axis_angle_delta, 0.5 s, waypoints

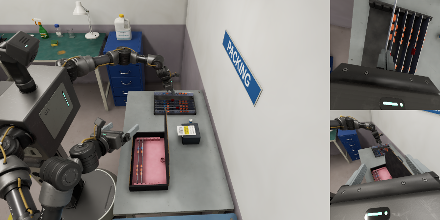R 472 -121 481, 31 89 -34, 94 -22 27, 110. L 654 563 87, 42 4 -91, 9 -100 0, 0. Base. Camera 665 -607 1086, -4 70 -71, 100 8 2

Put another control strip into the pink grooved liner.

right position: 0.0 0.0 0.0
left position: -8.5 -8.9 6.9; rotation: -0.01 0.04 -1.00 21.9
base: 0.0 0.0 0.0
